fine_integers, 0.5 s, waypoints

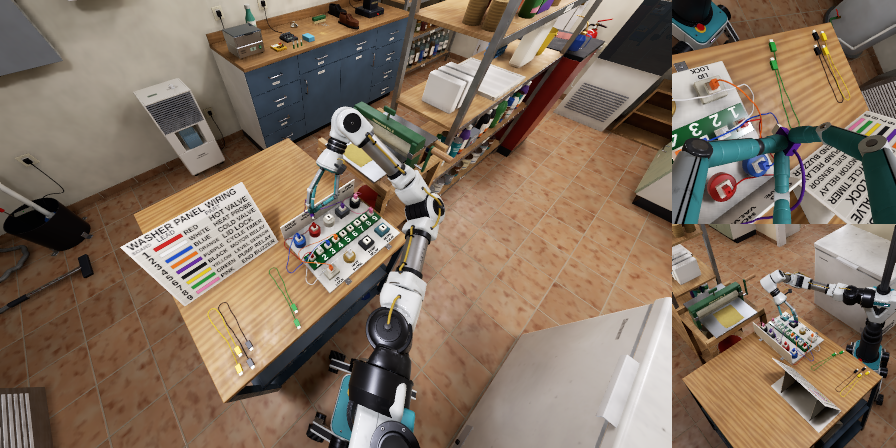R 403 -503 280, 17 61 -77, 97 4 25, 5, tips 0 -2 198, 12 4 199, -12 4 200. Base. Head -71 56. Camera 180 -79 901, 18 -53 -83, -95 -32 0
40314,-50252,27999,-17917,-20376,-8770,549,0,-248,19757,1191,443,19934,-1153,408,19959,0,0,0,-12465,9748

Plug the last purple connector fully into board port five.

33923,-55686,24248,-10588,-28568,-10470,599,0,738,19388,-900,-483,19104,927,-516,19129,7,-21,-1,-12465,9748
